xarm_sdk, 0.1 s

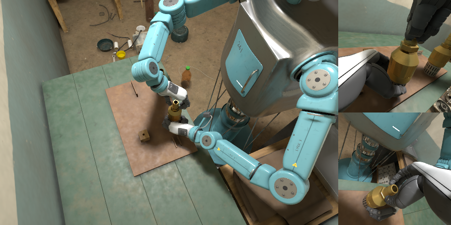R 410 55 945, -1 0 -100, -89 45 1, 29, tips 15 25 124, 24 69 125, 7 69 125. L 410 54 827, -7 -81 -59, -100 9 -1, 42, tips 15 -17 124, 21 -74 125, 4 -75 125. Base. Camera 569 457 1664, -15 -45 -88, -96 26 3
right.set_servo_cartesian([409.9, 54.9, 945.0, 179.5, 0.0, -116.9])
right.set_gripper_position(254)
right.move_thumb(14.7, 25.0, 124.0)
right.move_index(23.6, 68.5, 124.9)
right.move_middle(6.9, 68.9, 124.8)
left.set_servo_cartesian([410.1, 54.1, 826.8, -179.1, -54.2, -95.8])
left.set_gripper_position(374)
left.move_thumb(15.1, -17.2, 124.3)
left.move_index(20.9, -74.0, 125.4)
left.move_middle(3.6, -75.0, 125.1)
base.move(0.0, 0.0, 0.0)

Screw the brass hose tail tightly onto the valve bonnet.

right.set_servo_cartesian([409.4, 54.0, 945.6, 179.7, 0.1, -108.9])
right.set_gripper_position(255)
right.move_thumb(14.9, 25.3, 124.1)
right.move_index(23.6, 68.0, 124.9)
right.move_middle(6.9, 69.0, 124.8)
left.set_servo_cartesian([410.4, 55.5, 827.8, -179.9, -54.2, -99.4])
left.set_gripper_position(242)
left.move_thumb(20.2, -56.2, 111.3)
left.move_index(20.5, -50.3, 118.5)
left.move_middle(4.0, -61.1, 121.1)
base.move(0.0, -0.1, 0.0)
